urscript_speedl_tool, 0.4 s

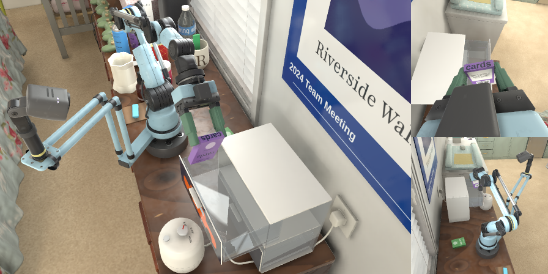R -9 585 565, 27 61 -75, -84 -22 -49, 63. Camera 937, -2 72 69, 100 2 0

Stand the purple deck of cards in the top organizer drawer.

speedl(in_tool([0.090, 0.002, 0.197, 0.01, 0.43, 0.49]), a=5)
rq_move(117)
